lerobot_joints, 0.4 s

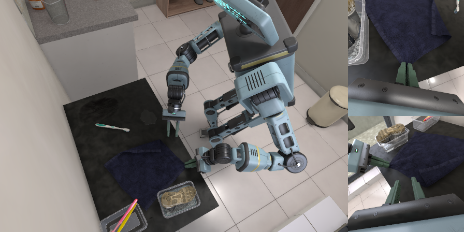R joints 83 -11 -75 76 -125 52 -8, 428 292 824, 6 75 -66, 100 -8 0, 30. L joints -15 38 27 134 -140 56 9, 355 431 760, 65 -3 -76, -4 -100 0, 5. Torso joints 380. Camera 518 773 1796, -9 -51 -85, -100 5 7
{"right_j1.pos": 82.6, "right_j2.pos": -11.2, "right_j3.pos": -74.8, "right_j4.pos": 76.2, "right_j5.pos": -124.5, "right_j6.pos": 51.6, "right_j7.pos": -8.3, "right_grip.pos": 27, "left_j1.pos": -14.7, "left_j2.pos": 38.0, "left_j3.pos": 27.1, "left_j4.pos": 133.8, "left_j5.pos": -140.0, "left_j6.pos": 55.5, "left_j7.pos": 8.8, "left_grip.pos": 4, "t1.pos": 380.3}

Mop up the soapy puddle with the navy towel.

{"right_j1.pos": 81.8, "right_j2.pos": -13.1, "right_j3.pos": -75.4, "right_j4.pos": 71.5, "right_j5.pos": -123.9, "right_j6.pos": 49.2, "right_j7.pos": -10.9, "right_grip.pos": 27, "left_j1.pos": -27.3, "left_j2.pos": 41.5, "left_j3.pos": 31.8, "left_j4.pos": 138.7, "left_j5.pos": -127.9, "left_j6.pos": 49.3, "left_j7.pos": -4.9, "left_grip.pos": 5, "t1.pos": 380.4}
